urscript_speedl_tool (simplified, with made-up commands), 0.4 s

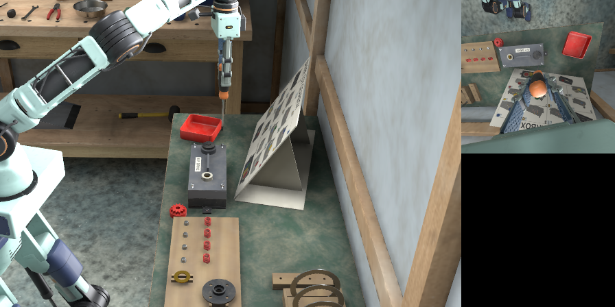R 3 750 1491, 0 100 -6, -20 6 98, 32. Base. Camera 1051, 1 56 83, 100 -3 0

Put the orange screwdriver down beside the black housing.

speedl(in_tool([0.084, -0.089, 0.133, 0.95, -0.05, 0.66]), a=5)
rq_move(255)
set_base([0.000, 0.000, 0.000])
